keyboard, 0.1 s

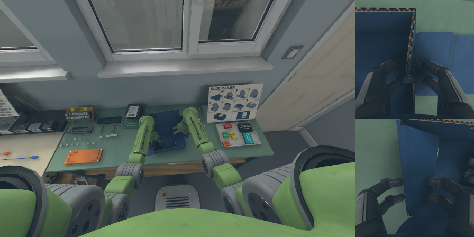R 16 813 407, -23 97 -3, -95 -23 -20, 43, tips 18 -29 131, 18 30 130, -18 31 131, -18 -29 130. L -177 853 340, 4 99 -16, -98 1 -19, 0, tips 18 -2 136, 18 -15 138, -18 -7 129, -18 7 129. Base. Camera 859, 0 83 56, 100 0 0

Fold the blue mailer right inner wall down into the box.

R> d1 f3 i4 l1 x4 thumb 0 -2 0 index 0 3 0 ring 0 1 0 L> thumb 0 -1 -1
